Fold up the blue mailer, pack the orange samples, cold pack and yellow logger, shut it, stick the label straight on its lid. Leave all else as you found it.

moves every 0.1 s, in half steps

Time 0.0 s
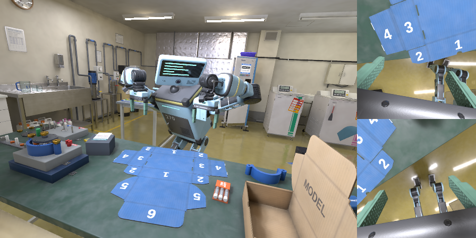C516 R440567506500600500422500563110e404525572 L533567457500600500422500563110e601527490

hold
R500496500 L500496500
R500486500e496506495 L500486500e500482506
R501472502e493504491 L501474502e500464508
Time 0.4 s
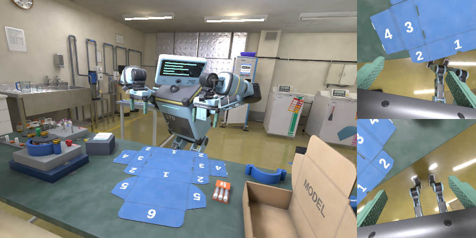C516 R440566506500600500422500563110e404526572 L533565457500600500422500563110e601526490

R501462502e496490493 L501462502e501452510
R500454500e502480493 L500452500498500501500e499446511
R502448499e505476495 L500446500e497444511
R500450500498500501500e505472496 L500452500e498446509
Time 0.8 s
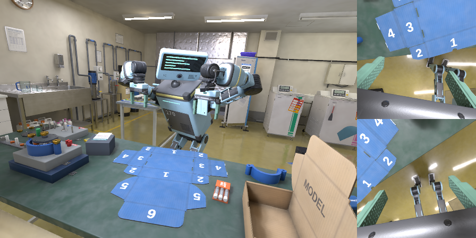C516 R441554506500600499422501563110e404522570 L533554457499600499422500563110e600515493

R501452502e506468498 L500454500e498448509
R500458500e506468500 L500458500e500452508
R502460499e508468500 L501458502e500454506
R502460499e506466500 L500460500e500452508
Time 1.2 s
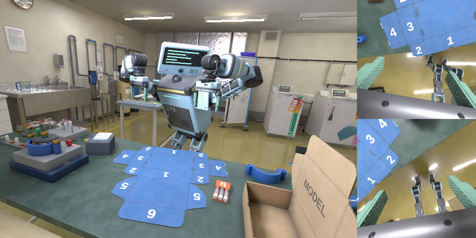C516 R441545506500600499422501563110e405515570 L533544457499600499422500563110e600504494

R501458502501500502500e507464502 L500458500e500450508
R501456502e509462504 L500458500e500450508
R500460500e507462504 L500460500499500502500e500450508
R500460500e508462506 L501458502e501448510
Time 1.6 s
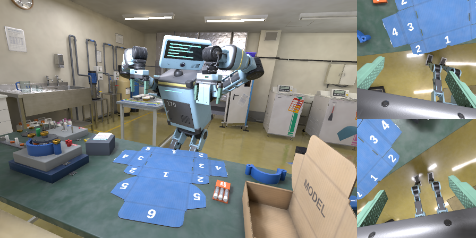C516 R441536506499600499422500563110e407507571 L533536457498600499422500563110e600493496

R500460500e510462506 L501458502e498446509
R500460500e510462507 L500460500e496444509
R500462500e512464507 L500464500e496446507
R500464500e515464508 L500464500e494446508
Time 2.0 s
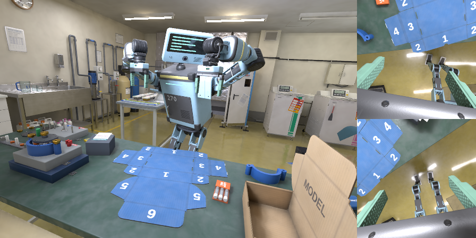C516 R441527507499600499422500563110e410499572 L533527458498600499422500563110e599482498

R499472498e515468508 L499470498501500498500e493448506
R498488499501500498500e515478508 L499484496e490456503
R497502497e507496502 L497500497502500499500e494476500
R497508497 L497506497502500499500e495494497
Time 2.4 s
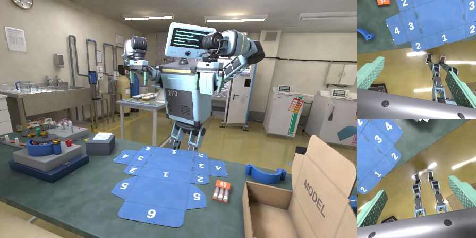C516 R440525506501600500422501563110e413494574 L533525457500600500422500563110e598472499

R499506498
hold
hold
hold
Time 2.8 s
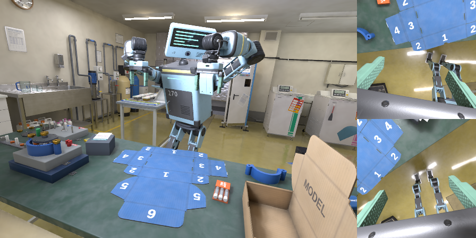C516 R440525506501600500422501563110e413495573 L533525457500600500422500563110e597473498

B502501506
B508503518
B515505533
L501502496 B520507546
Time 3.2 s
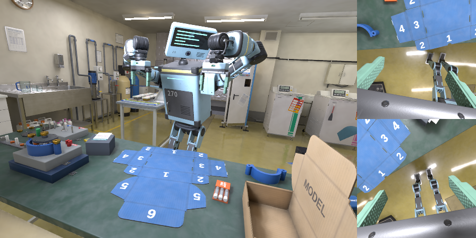C516 R446525497501600499418501557110e413495565 L541524455500600500418500557110e601473500

B525510557
B529512566
B531512572
B531513574
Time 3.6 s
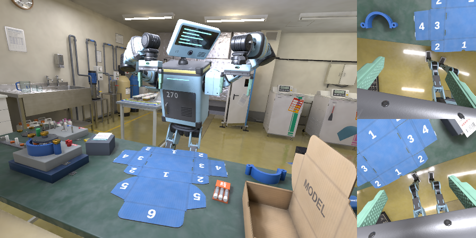C516 R464525472501600500408501540110e418495534 L566525449500600500408500540110e616473506

B531513573
B530512569
B526510561
R499498502500500500500 B522509552
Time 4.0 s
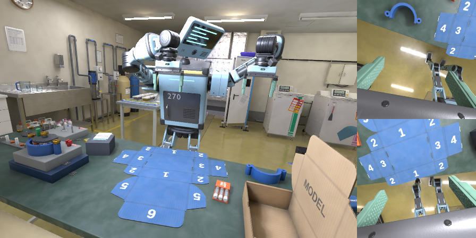C516 R487525452501600500402500521110e431495503 L592525449499600500402500521110e630473515

B517506539
B511504525
hold
hold
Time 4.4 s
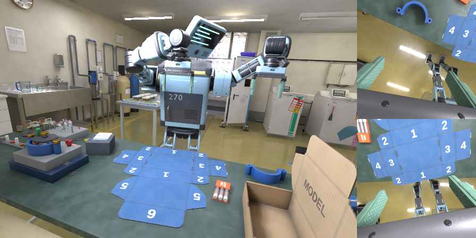C516 R495525446500600500401500515110e438495490 L600525450500600500401500515110e635473520

R499498502
hold
hold
hold
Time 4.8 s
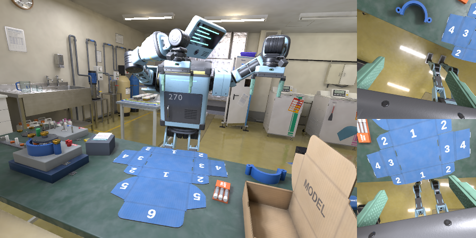C516 R495525447501600500401501515110e437495491 L599525451500600500401500515110e635473520

hold
R502500501501500498500
R507500504501502496500
R514502504502504493500
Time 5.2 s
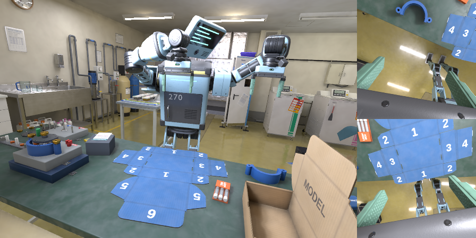C516 R496525447503600500401503516110e437495491 L599525451500600500401500515110e635473519

R520502505505506488500e498500501
R525504507508506483500e494498502
R530502510507508481500e492498502
R535500513510510478500e496504499
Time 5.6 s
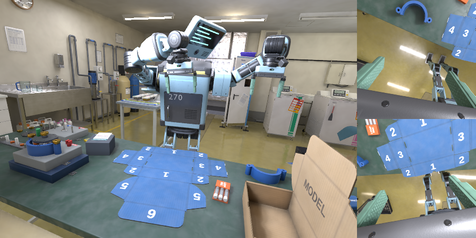C516 R502526449515599505403514521110e437495491 L599525451500600500401500515110e635473519

R541498513513512473500e494504500
R546496514515516471500e490504501
R549492517518518470500e490504501
R553486518522520467500e493506498
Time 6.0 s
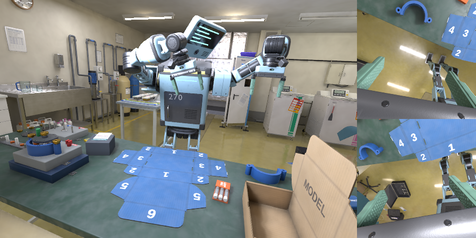C516 R512524452537592514412530535110e435496491 L599525451500600500401500515110e635473519

R557478517525522464500e490504501
R557470517529526463500e488506501
R556462513533530462500e487506499
R557454509539532460500e489508499
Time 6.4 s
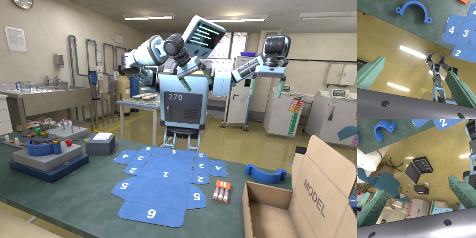C516 R524517455564573522432542560110e433497491 L600525451500600500401500515110e635473520

R552448502542534459500e487508499
R548436495546536458500e486506502
R541434484553538458500e485510500
R534428474559540458500e485510500
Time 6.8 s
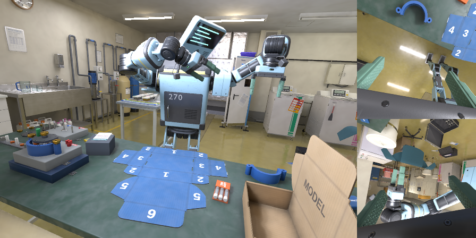C516 R534504453589541522464530588110e431498491 L600525451500600500401500515110e635473520

R524428460563542459500e484510501
R514424448567542458500e484508502
R502432435572542459500e484510502
R491442424576542460500e484510502
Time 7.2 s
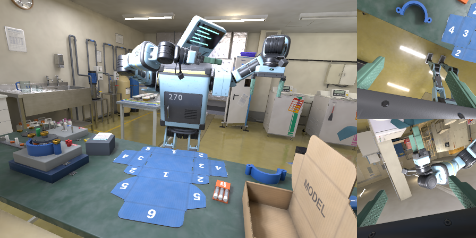C516 R536488441600505503498486599110e428500491 L599524451500600500401500515110e635473520

R477454413580542461500e482512503
R466466403582542460500e482512503
R454484397584542460500e482512503
R445504395587542461500e484512501
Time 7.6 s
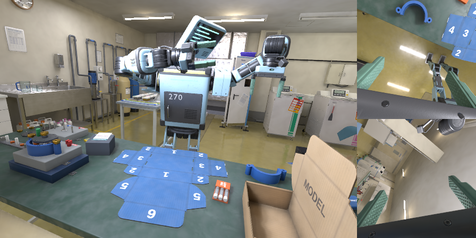C516 R528483420593484468511429570110e424502492 L600525451500600500401500515110e635473519

R437522395591542462500e482510503
R432546401591540462500e484510502
R429564410591540462500
R424584424592540464500
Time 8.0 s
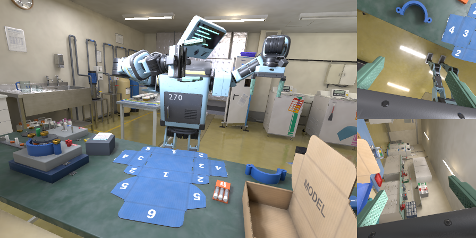C516 R513494400575493434497400507110e421504492 L600525451500600500401500515110e635473519

R424598438590540464500
R427608456588540467500e487510504
R430618474589540469500e487510504
R436620493587538471500e487508504
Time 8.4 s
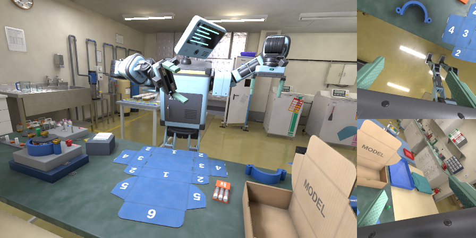C516 R497518392555526421466420450110e418506493 L599524451500600500401500515110e635473520

R443626510589540469500e490510501
R448620523590544466500e496508501
R455612533590548464500e500510500
R466598541586548465500e503510497
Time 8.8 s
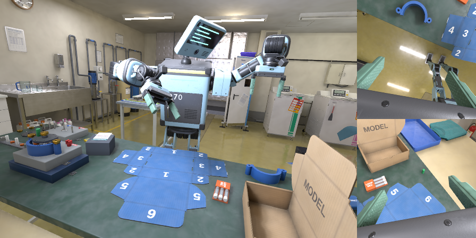C516 R487543398543562434431476432110e416508494 L599524451500600500401500515110e635473520

R470596550583548470500e503516495
R467584553576548476500e501516498
R453578553567546487500e496516501
R432580546556542499500e488522503
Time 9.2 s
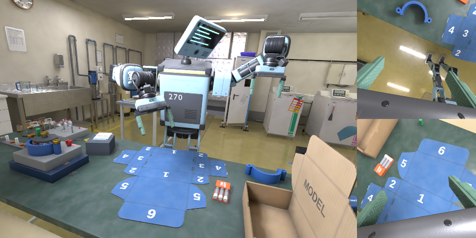C516 R479561409536585461411519459110e416512493 L600524451500600500401500515110e635473520

R414586541548540507500e483530505
R404578536539536514500e481528505
R400570537535532519500e479526508
R407566537529528521500e481528507
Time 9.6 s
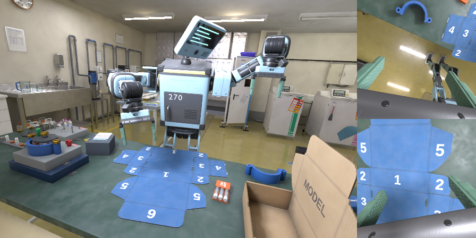C516 R458578417518596480402517489110e411518495 L599525451500600500401500515110e635473519

R416554534524526518500e484524509
R426544533521524515500e486518508
R436538533520520513500e489516505
R448532529518516512500e491516505
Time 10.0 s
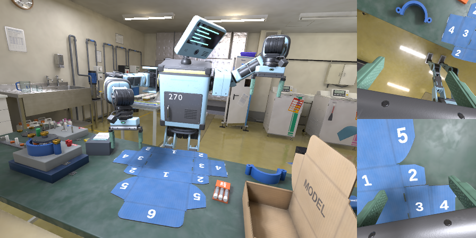C516 R443587424506600493400506507110e408522497 L599525451500600500401500515110e635473519

R458524522513514511500e493512504
R469514517508510508500e495508504
R479512512506508507500
R490506507
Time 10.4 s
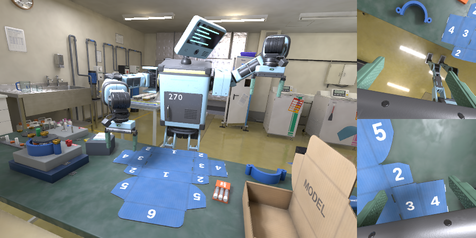C516 R437590428500600499401500515110e407524498 L599524451500600500401500515110e635473520

R497504503
hold
hold
hold
L570514505496476514478
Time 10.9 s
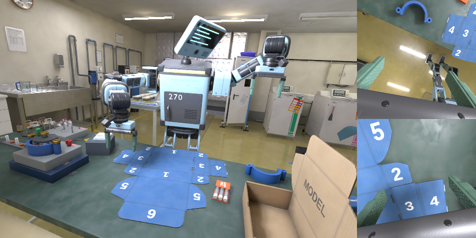C516 R437590428500600499401500515110e406524498 L600525451499600499401499514110e635473519

L636530509493452527460
L641556514495450535460
L608570513499460532460
L568574506501470527500
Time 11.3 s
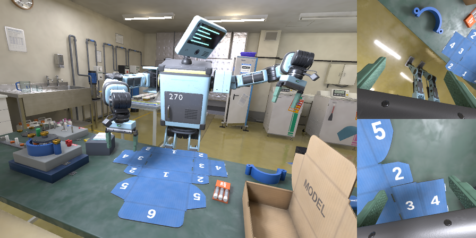C516 R438590428500600499401500515110e407524498 L627537453476597493405475481098e651497530

R496502499502500499500 L533572499503480524460
L515570494504486522460e510638483
L510574491506486521460
L491592482508488523460
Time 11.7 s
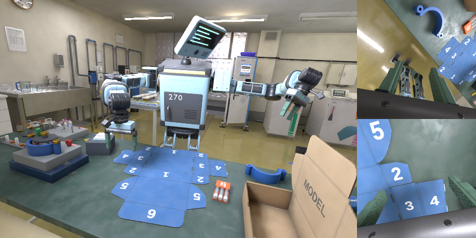C516 R437590428500600500401500515110e406525497 L630553451461592493414461469040e653526528

L460606470510492526460e485568475
L433604461511500526467e470582454
L414588452510506520500
R499508498500500500482 L393574445510512514500
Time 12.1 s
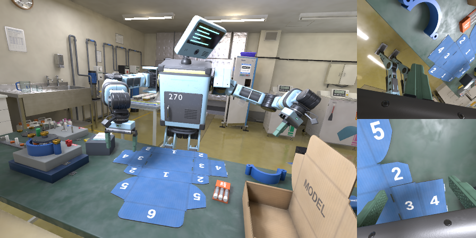C516 R437590428500600500401500515109e407524497 L615573443446584501421449466000e647543519

R498518499 L369562440509518510500
R498530501500500500471 L349546437507524502500
R500534500 L336528436505528495500
R500534500500500500477 L337520440500530485500
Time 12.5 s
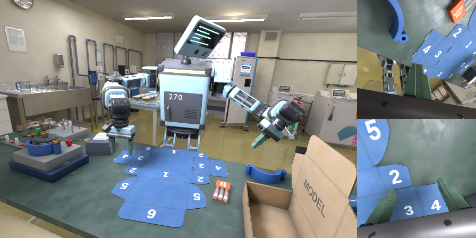C516 R437596428500600500401500515067e407527497 L582582430448584516415451479000e628555498

R500534500 L341532443493530477500
R501532502500500500477 L354544448487530468500
R501532502 L369550450481530462500
R500532500500500500477 L390550448475526455500
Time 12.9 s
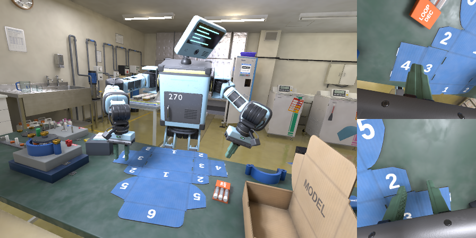C516 R437603428500600500401500515030e409531497 L552591419474595515404473504000e602555480

R500534500 L410552447469522449500
R500532500500500500477 L437552455469516455500
R500532500 L470558475481508476500
R502526501 L496566493
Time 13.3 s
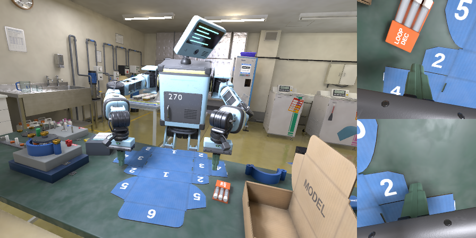C516 R437611428500600501401500515000e410535497 L540603412500600500401500516000e585553474

R502512499 L506568500
L502554501
L500528500
L500508500
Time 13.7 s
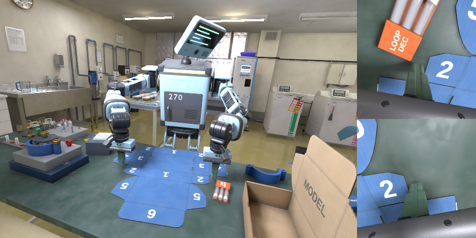C516 R437611428500600500401500515000e411536497 L540612411500600500401500515000e584557476

hold
hold
hold
R502510501 L497510503499500498500
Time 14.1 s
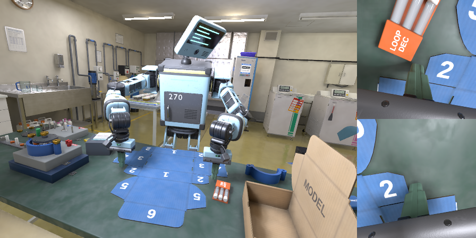C516 R437611428500600500401500515000e411536497 L541612412500600500401500515000e584557476

R507520502 L493520504
R507520502 L490522503
R506512498 L494512500
R508504498 L492504500
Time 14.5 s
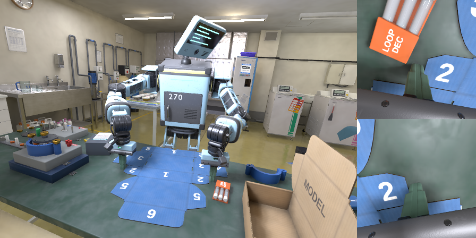C516 R438615428500600500401500515000e412538497 L539615412500600499401501515000e582559476

R512502497e505496495 L490502503
R512498497e501492496 L492496500e498494494
R510490497 L496488499
R506476498 L496474499
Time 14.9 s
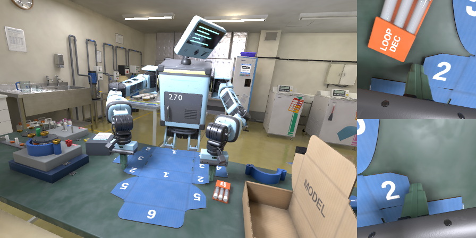C516 R440613428499600500401499515000e413537496 L538614412501600499401501515000e582558476

R510464499 L490466503
R516458498 L484458502
R518462497 L482462503
R506482500 L494482502
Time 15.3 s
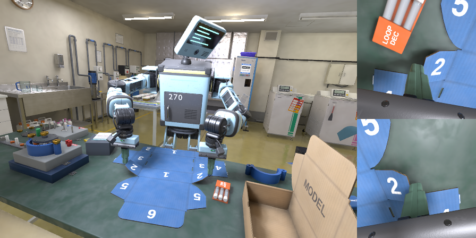C516 R442606428499600500401499515000e412533496 L536606413501600499401501515000e582555474

R492506502499500498500 L510508499
R484534502 L518534497
R486548502 L516548498
R498540501 L502538499
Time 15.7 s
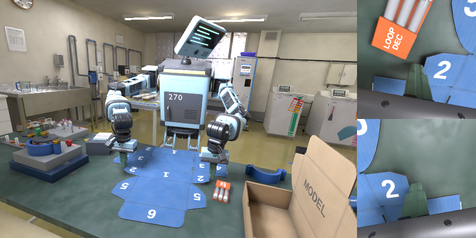C516 R439613428500600500401500515000e411536496 L539614412500600500401500515000e583558476

R508514498 L492516500
R512486497 L486486502
R518466497e501476496 L482466503
R528454496e504470493 L472454504
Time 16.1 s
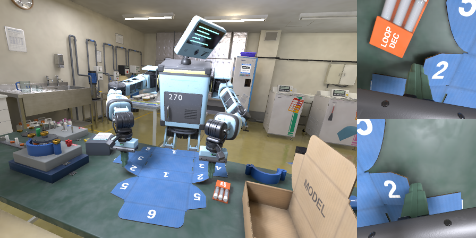C516 R441609428499600500401499515000e412535496 L536610413501600499401501515000e582557475

R538454495 L462454507
R550460494 L450460508
R559468494 L442470508
R564480492 L436482510
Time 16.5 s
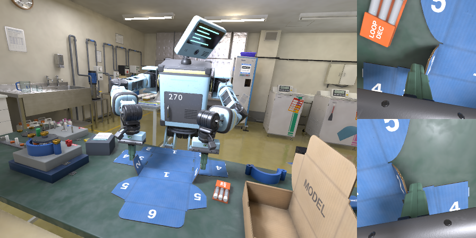C516 R451601427500600500401500515000e416531493 L527602414501600500401501515000e577554473

R559488489499500498500 L440488507501500502500
R557496490498500494500 L441496506502500506500
R554514493497500488500 L446512507501500512500
R548528495498500484500 L452528507502500516500
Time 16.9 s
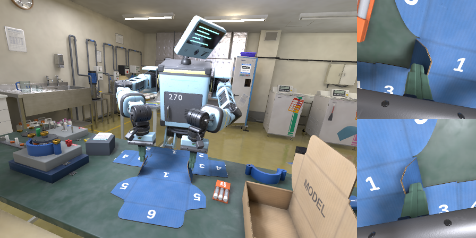C516 R463602424506600499401506515000e423532491 L515603416495600501401495515000e569554473

R542540494497500482500e515524500 L460538507503500518500
R530548496497500482500 L470548504502500516500
R520548498498500486500 L480546502502500514500
R510536499500500492500 L488538501
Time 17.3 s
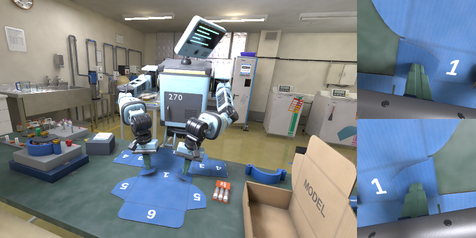C516 R469612424517599498403517515000e425539491 L509612417484599503402484515000e566558475

R506520498 L496522501499500504500
R502508499 L500510500
hold
hold
R500502500 L502502501
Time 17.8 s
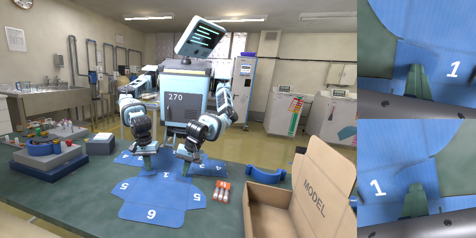C516 R469612423517598497403517515000e426540491 L508613417483598502403483515000e566559476

R496484501 L504482501
R490460501 L512458499501500498500e518482489
R472442504500500506500 L527440494500500494500e523472485
R456442506501500512500 L544444494499500488500e528474488
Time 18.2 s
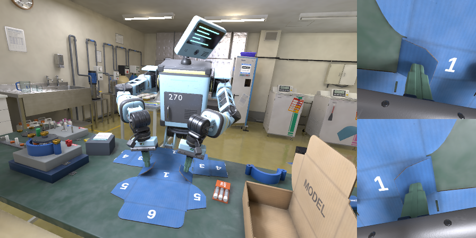C516 R466605424516599497402516515000e422536492 L512606416485599502402485515000e569556474

R440458509502500516500 L558458492498500484500
R432474515502500516500 L572472496497500482500
R431492544502500516500e438478524 L580492525498500484500
R436504576504500513500e417480538 L581506558499500488500
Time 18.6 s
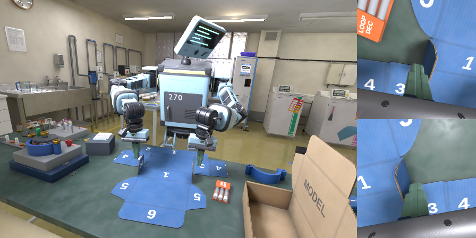C516 R453599429504600499401504515000e413530495 L526600417496600500401497515000e579555474

R453512599502500508500e412490548 L572516584500500492500
R472518608e419498552 L556518594
R485522608 L545520600e589518541
R489524609 L541524601e587508542
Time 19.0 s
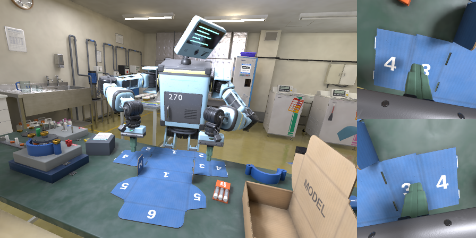C516 R446602451500600499401500515000e395529506 L539603436500600499401500515000e599562482

R490524611 L540524603
R492526610 L538526604502500499500
R497532607 L531532603
R504536596 L523536595
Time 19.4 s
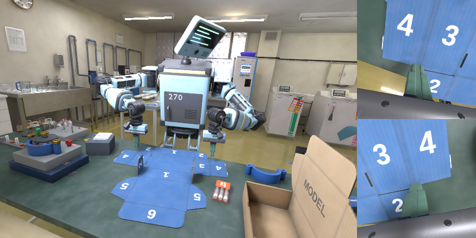C516 R444608474500600499401500515000e385531517 L547609458500600499401501515000e615566493

R504524559 L513526561
R502508520
hold
hold
